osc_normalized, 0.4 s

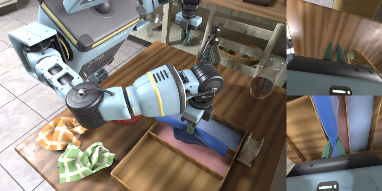R 621 -104 881, 0 -1 -100, -2 100 -1, 17. L 342 336 899, 0 1 -100, 100 0 0, 14. Base. Camera 751 -529 1446, -43 56 -71, 79 61 0

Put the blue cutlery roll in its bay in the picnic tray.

[0.021, 0.054, -0.115, 0.000, 0.000, 0.013, 0.74, 0.000, 0.000, 0.000, 0.000, 0.000, 0.000, 0.75, 0.000, 0.000, 0.000]
